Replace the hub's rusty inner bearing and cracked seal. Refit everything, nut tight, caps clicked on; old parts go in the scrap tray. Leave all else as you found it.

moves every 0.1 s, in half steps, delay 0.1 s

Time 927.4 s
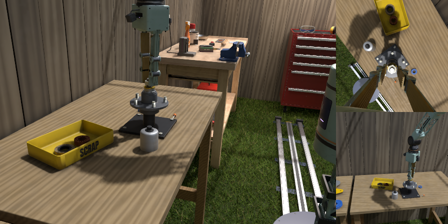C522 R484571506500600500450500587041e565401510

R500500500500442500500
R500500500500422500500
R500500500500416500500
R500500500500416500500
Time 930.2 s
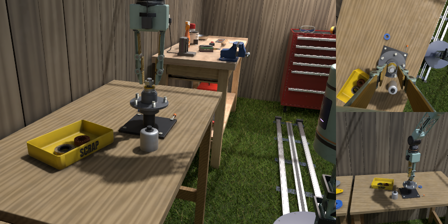C522 R484571506500600500600500497041e565401510

R500500500500418500500
R500498500500418500500
R500500500500418500500
R500500500500416500500
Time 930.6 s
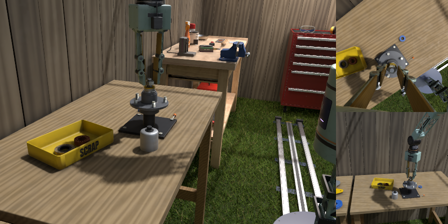C522 R484571506500600500587500549041e565401510

R500500500500420500500
R500500500499448502500
hold
R502500501500498500500
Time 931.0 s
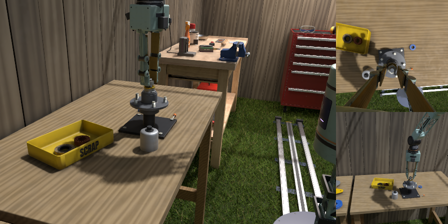C522 R483571506500600500549500587041e565401510

hold
R500500500500502500460
hold
hold
hold
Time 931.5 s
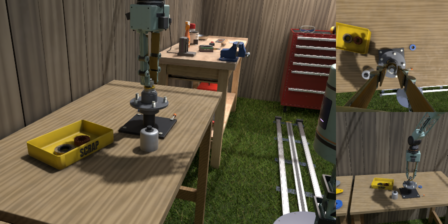C522 R484571506500600500550500587036e565401510

hold
hold
R500500500500504500500
R500500500500530500500
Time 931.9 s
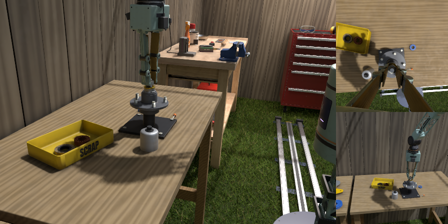C522 R484571506500600500550500587029e565401510

R500500500500562500500
R500500500500580500500
R500500500500584500500
R500500500500582500500
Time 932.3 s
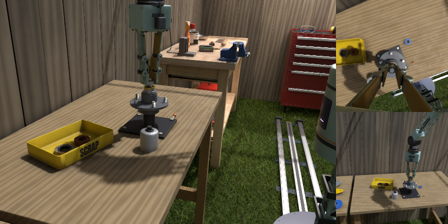C522 R484571506500600500574500568029e565401510

R500500500500584500500
R500500500500584500500
R502500501500582500500
R502500501500582500500
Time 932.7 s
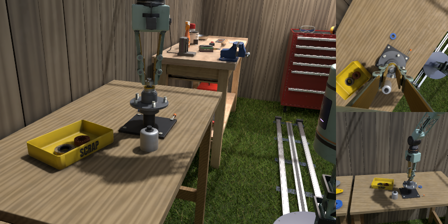C522 R483571506500600500600500504029e565401510

R502500501500584500500
R502500501500584500500
R502500501500582500500
R502500501500582500500
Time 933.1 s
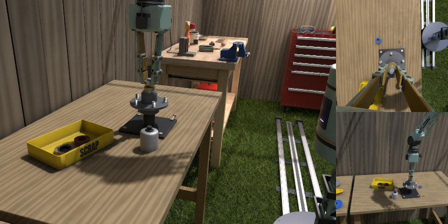C522 R483571506500600500584500445029e565401510

R502500501500584500500
R502500501500584500500
R502498501500582500500
R502498501500582500500
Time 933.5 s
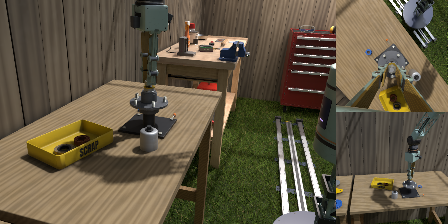C522 R483571506500600500537500407029e565401510

R502498501500584500500
R502498501500584500500
R502498501500582500500
R502498501500582500500
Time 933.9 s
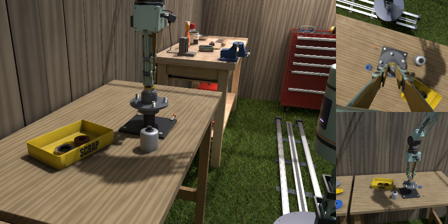C522 R483571506500600500476500403029e565401510

R502498501500584500500
R502498501500584500500
R502498501500582500500
R502498501500582500500
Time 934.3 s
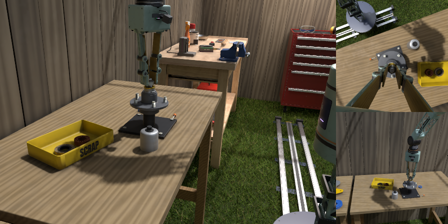C522 R483571506500600500424500435029e565401510

R500498500500584500500
R500498500500584500500
R500498500500582500500
R500498500500584500500
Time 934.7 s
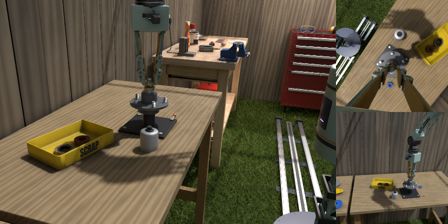C522 R483572506500600500400500491029e564401510

R500498500500584500500
R500498500500584500500
R500498500500584500500
R500498500500582500500
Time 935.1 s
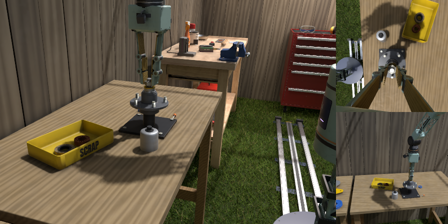C522 R483572506500600500414500551029e564401510

R500498500500574500500
R500498500500546500500
hold
hold
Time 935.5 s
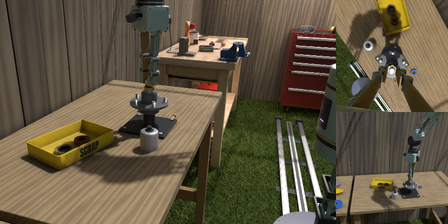C522 R484572506500600500449500586029e565401510

R500498500500500500512
hold
hold
hold
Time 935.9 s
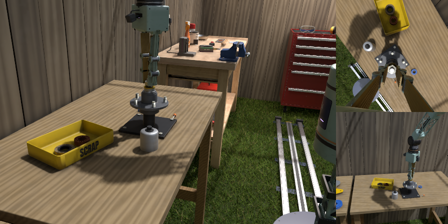C522 R483571506500600500450500587034e565401510

hold
R500500500500478500500
R500500500500444500500
R500500500500422500500
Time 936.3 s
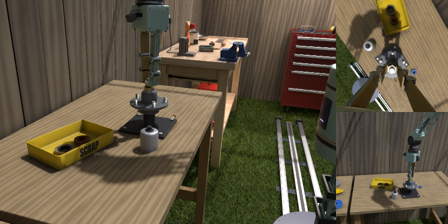C522 R483571506500600500445500584041e565401510

R500500500500416500500
R500500500500416500500
R500500500500418500500
R500500500500418500500
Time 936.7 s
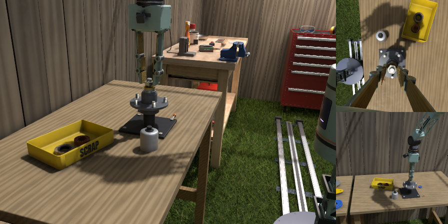C522 R483571506500600500411500545041e565401510

R500500500500416500500
R500500500500416500500
R500500500500418500500
R500500500500418500500
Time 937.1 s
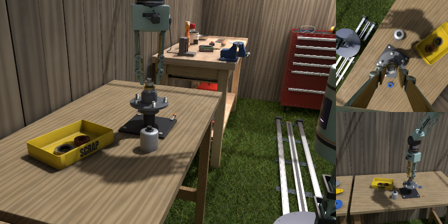C522 R483571506500600500403500477041e565401510

R500500500500416500500
R500500500500416500500
R500500500500418500500
R500500500500418500500
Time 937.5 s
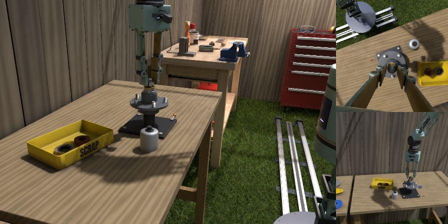C522 R483571506500600500429500430041e565401510

R500500500500418500500
R500500500500418500500
R500500500500416500500
R500500500500416500500
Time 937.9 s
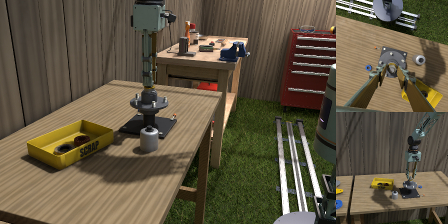C522 R483571506500600500489500401041e565401510

R500500500500416500500
R500500500500418500500
R500500500500418500500
R500500500500416500500
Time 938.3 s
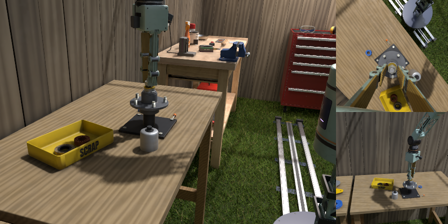C522 R483571506500600500549500413041e565401510

R500500500500416500500
R500500500500418500500
R500500500500418500500
R500500500500418500500
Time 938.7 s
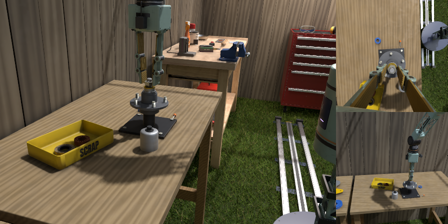C522 R483571506500600500587500451041e565401510

R500500500500416500500
R500500500500416500500
R500500500500418500500
R500500500500418500500
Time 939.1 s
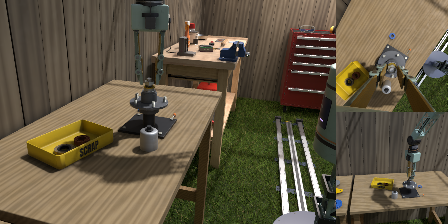C522 R483571506500600500598500518041e565401510

R500500500500416500500
R500500500500416500500
R500500500499420502500
R500500500499446502500
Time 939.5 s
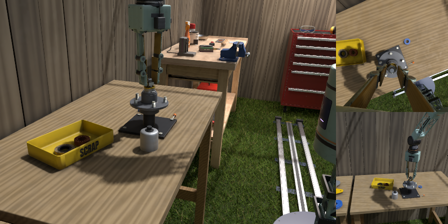C522 R483571506500600500569500572041e565401510

R502500501500478500500
hold
hold
R500500500500500500460
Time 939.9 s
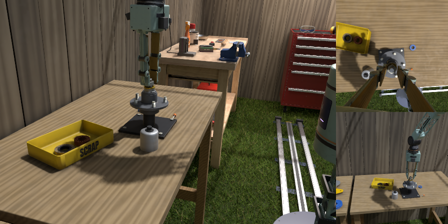C522 R484571506500600500549500587041e565401510

hold
hold
hold
hold
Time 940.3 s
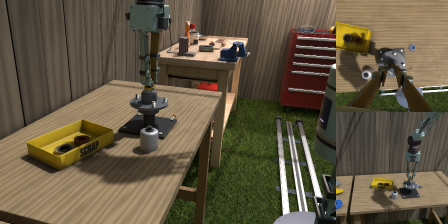C522 R483571506500600500549500587030e565401510

hold
R500500500500504500500
R500500500500528500500
R500500500500560500500
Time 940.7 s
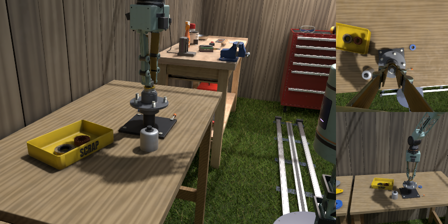C522 R483571506500600500550500587029e565401510

R500500500500580500500
R500500500500584500500
R500500500500584500500
R500500500500582500500
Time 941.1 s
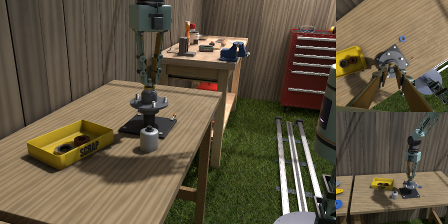C522 R483571506500600500590500543029e565401510

R500500500500582500500
R500500500500584500500
R502500501500584500500
R502500501500584500500
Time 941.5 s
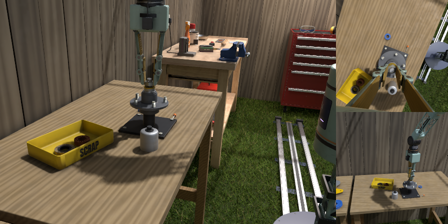C522 R483571506500600500599500483029e565401510

R502500501500582500500
R502500501500582500500
R502500501500584500500
R502500501500584500500
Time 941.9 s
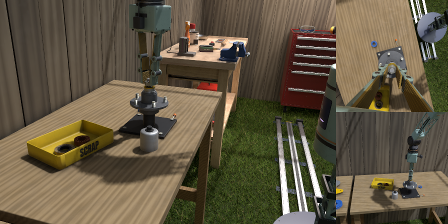C522 R483571506500600500570500429029e565401510

R502500501500582500500
R502500501500582500500
R502500501500584500500
R502500501500584500500
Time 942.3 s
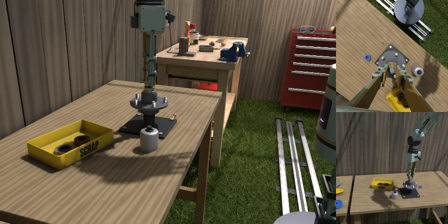C522 R483572506500600500516500401029e565401510

R502500501500584500500
R502500501500584500500
R502500501500582500500
R502500501500582500500
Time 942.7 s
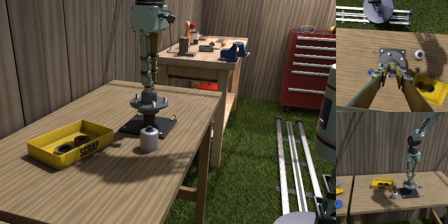C522 R483572506500600500463500407029e564401510

R502500501500584500500
R502500501500584500500
R502500501500584500500
R500500500500582500500
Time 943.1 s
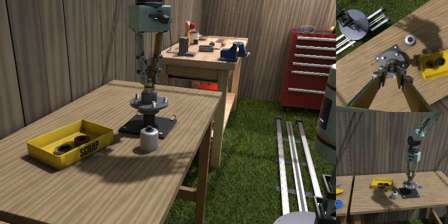C522 R483572506500600500412500453029e564401510

R500500500500582500500
R500500500500584500500
R500500500500584500500
R500500500500584500500
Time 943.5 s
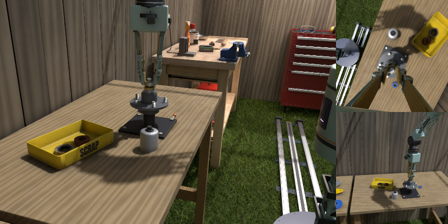C522 R483572506500600500401500513029e564401510

R500500500500582500500
R500500500500582500500
R500500500500584500500
R500500500500578500500
